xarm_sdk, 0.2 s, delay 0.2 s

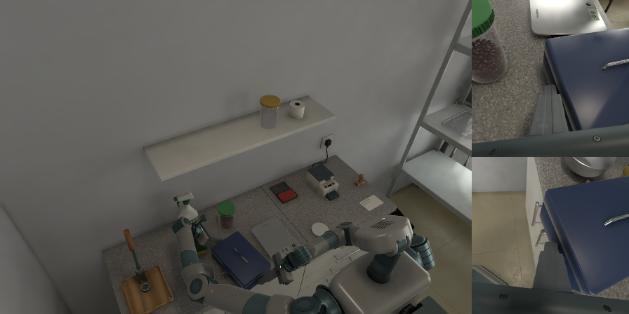R 426 162 44, 29 53 -79, 94 -32 13, 0. L 699 223 50, -17 -68 -71, -98 2 21, 0. Camera -222 669 1500, 66 -37 -66, -49 -87 1
right.set_servo_cartesian([426.0, 161.8, 43.5, 170.6, -36.5, 76.7])
right.set_gripper_position(0)
left.set_servo_cartesian([699.2, 223.4, 50.1, 163.8, -42.0, -80.3])
left.set_gripper_position(0)

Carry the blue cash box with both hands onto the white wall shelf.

right.set_servo_cartesian([443.1, 161.2, 60.0, 170.3, -36.4, 77.6])
left.set_servo_cartesian([682.6, 223.2, 66.1, 163.0, -42.2, -79.3])
